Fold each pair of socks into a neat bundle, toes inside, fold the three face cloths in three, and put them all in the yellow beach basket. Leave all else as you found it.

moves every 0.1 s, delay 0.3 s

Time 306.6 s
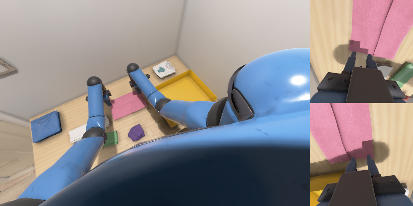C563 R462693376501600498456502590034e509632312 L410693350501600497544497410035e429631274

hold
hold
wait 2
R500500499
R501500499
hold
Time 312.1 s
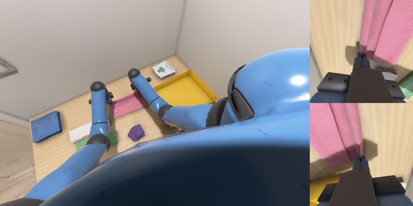C563 R465694373501599515458487590005e515640299 L413694348494599512543514411005e434640260

R506500485514502503500 L506500486514500507500
R505503488513502503500 L505504488513500506500
R505504489513501503500 L505504489512500506500
R504505490512501503500 L504504490511500505500
R504505490510501503500 L504504490510500505500
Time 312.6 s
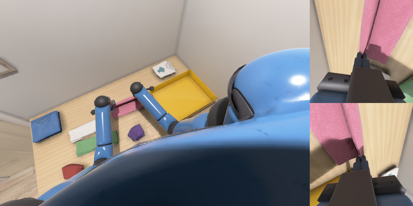C563 R469691364497591542462461583005e527647282 L417691339481591538539542418005e440647237

R504506491510501503500 L504506491510500505500
R504508492509501503500 L504508492510500504500
R503509492508500503500 L503509492509500504500
R503510493508500502500 L503510492507501504500
R502509494506500502500 L502508494506501503500
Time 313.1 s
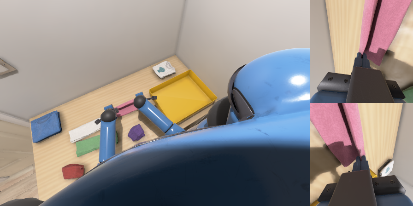C563 R472694359493580560466442574005e537648272 L419694334473579555534561429005e442648221

R501506496504500502500 L502506496504500502500
R501503498 L501504498502500501500
hold
R500500500 L500500500
hold
